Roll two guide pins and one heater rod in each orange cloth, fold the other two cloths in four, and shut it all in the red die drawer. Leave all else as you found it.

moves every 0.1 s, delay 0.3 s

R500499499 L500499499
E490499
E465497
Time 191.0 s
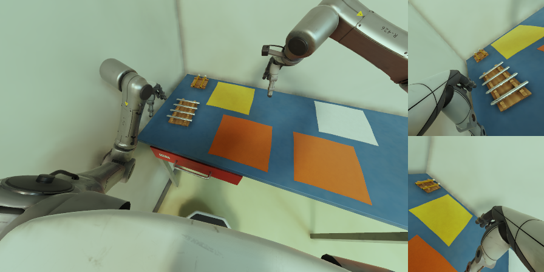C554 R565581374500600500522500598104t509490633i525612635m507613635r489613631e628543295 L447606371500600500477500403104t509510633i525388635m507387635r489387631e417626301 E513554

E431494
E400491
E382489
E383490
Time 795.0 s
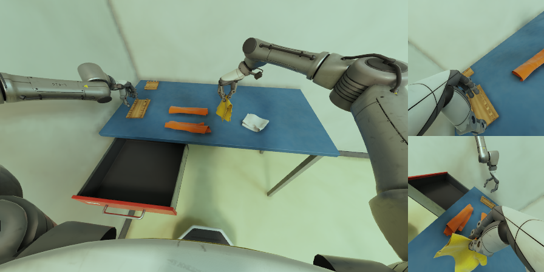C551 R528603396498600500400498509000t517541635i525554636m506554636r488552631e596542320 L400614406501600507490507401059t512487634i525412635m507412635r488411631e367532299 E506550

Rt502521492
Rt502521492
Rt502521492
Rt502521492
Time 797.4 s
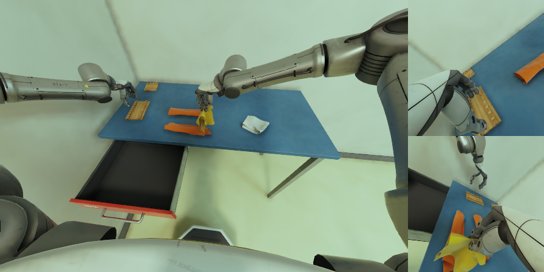C550 R499604378497600502415496553000t517541635i525554636m506554636r488552631e592522320 L401614407501600507490507401059t512487634i525412635m507412635r488411631e368533300 E506550

R461503476502516501500t502521492
R460504475502516501500t502521492e461519511
R460505475502516501500t502520492e456514509
R460506476502516502500t502520492e454516507
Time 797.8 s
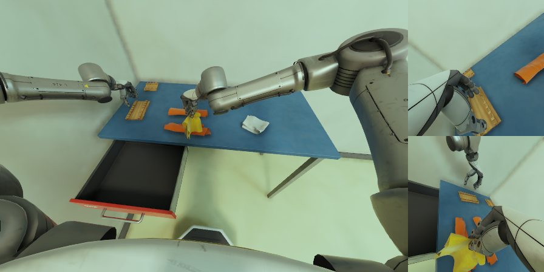C550 R483606369496600505431494572000t517541635i525554636m506554636r488552631e585533324 L401614407501600507490507401059t512487634i525412635m507412635r488411631e368533300 E506550

R461507478502515501500t502521492e449514504
R462507479502515501500t502521492e446512501
R463508481502516501500t502521493
R464508484502516501500t502521493
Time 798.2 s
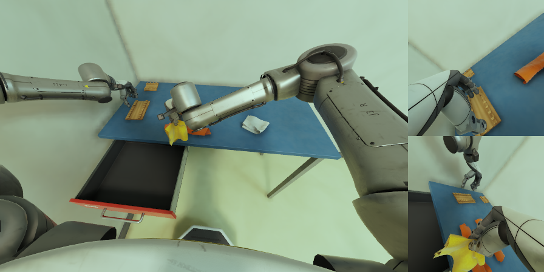C550 R465608359496600508450491586000t517541635i525554635m506554636r488552631e568539328 L401614407501600507490507401059t512487634i525412635m507412635r488411631e368533300 E506550

R467510488502516501500t502521492
R469509491503515501500t502521492
R471510494503511501500t502520492e454507488
R473511497502507500500t502520492e459502487
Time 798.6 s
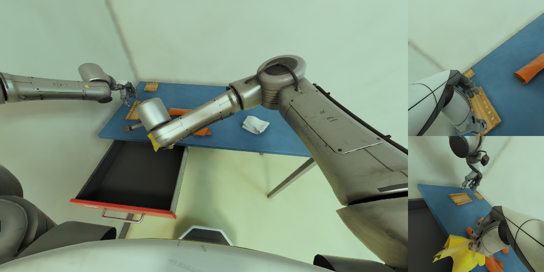C550 R449612352497599511471488595000t517541635i525554636m506554636r488552631e546545328 L401614407501600507490507401059t512487634i525412635m507412635r488411631e368533300 E506550

R475511498502506500500t502520492e465506486
R483508498t502521492
R493504498t502521493
Rt502521493
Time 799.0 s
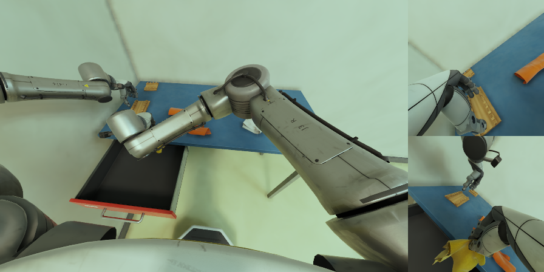C550 R436617350499599514488485598000t517541635i525554636m506554636r488552631e527548323 L401613407501600507490507401059t512487634i525412635m507412635r488411631e368532300 E506550

Rt502521493
Rt502521492
Rt502520492
R500499499500501500500t502520492
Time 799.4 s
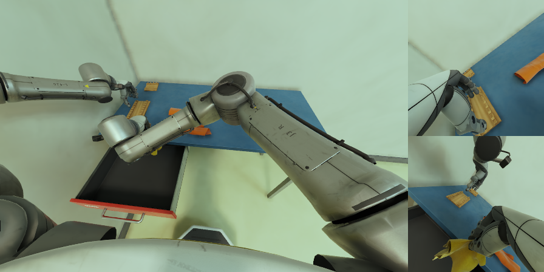C550 R431620349499599516491484598000t517541635i525554636m507554636r488552631e522550320 L401614407501600507490507401059t512487634i525412635m507412635r488411631e369533301 E506550

Rt502520492
Rt502521492
Rt502521492
Rt502521492
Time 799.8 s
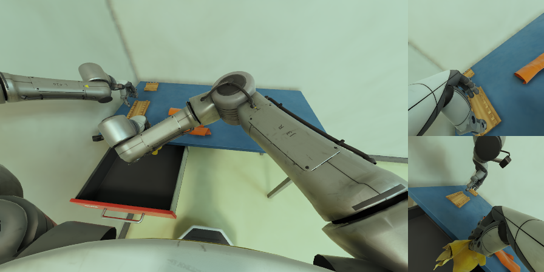C550 R431620349499599516492484598000t517541635i525554636m507554636r488552631e521551320 L401614407501600507490507401059t512487634i525412635m507412635r488411631e368533301 E506550

Rt502521492
Rt502521492
Rt502521492
Rt502521492
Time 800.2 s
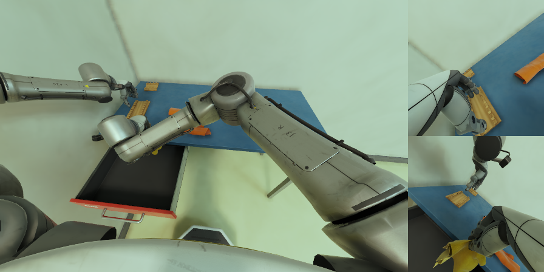C550 R431620350499599516492484598000t517541635i525554635m506554636r488552631e521551320 L401614407501600507490507401059t512487634i525412635m507412635r488411631e368533301 E506550

Rt502521492
Rt502521492
Rt502521492
Rt502521492
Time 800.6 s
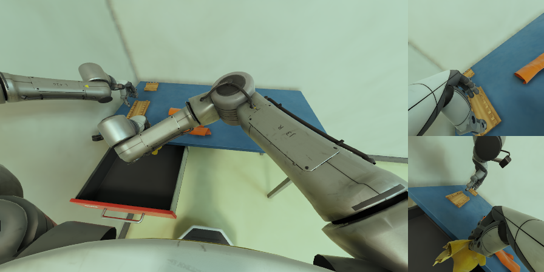C550 R431620350499599516492484598000t517541635i525554635m506554636r488552631e521551320 L401614407501600507490507401059t512487634i525412635m507412635r488411631e368533301 E506550

Rt502521492
Rt502521492 B500500504
Rt502521492 B500499517
R501499498t502521492 B501499535
Rt502521492 B501498549
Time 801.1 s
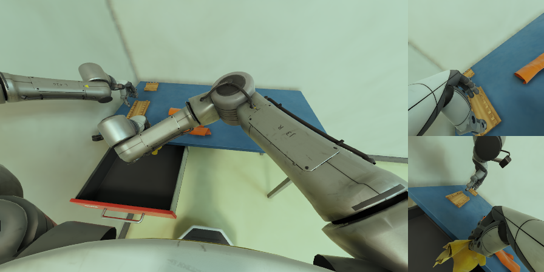C550 R431620350499599516492484598000t517541635i525554635m506554636r488552631e521551320 L401614407501600507490507401059t512487634i525412635m507412635r488411631e368533301 E506550

Rt502521492 B501498555
Rt502521492 B501498551
Rt502521492 B501499538
Rt502521492 B501500519
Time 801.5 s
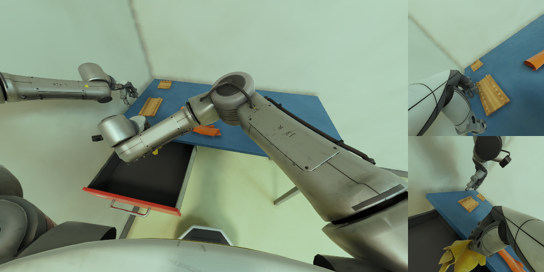C550 R431620349499599516492484598000t517541635i525554635m506554636r488552631e523551319 L401614407501600507490507401059t512487634i525412635m507412635r488411631e370533303 E506550

Rt502521493
Rt502521493
Rt502521492
Rt502520492
